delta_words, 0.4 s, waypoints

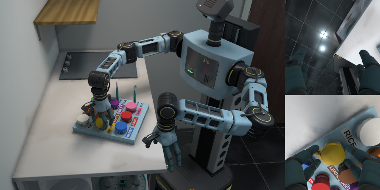R -163 789 899, 0 100 0, -69 0 73, 56, tips 19 -36 131, 19 36 131, -19 37 131, -19 -36 131. L 90 728 654, 0 100 0, -59 0 81, 112, tips 19 66 131, 19 -66 131, -19 -66 131, -19 66 131. Base. Camera 1676, 1 58 81, 100 -2 0

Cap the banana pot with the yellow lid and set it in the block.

R right 53 up 75 near 13t500500500i500500500m500500500r500499500 L right 0 tipaway 0 B500500500
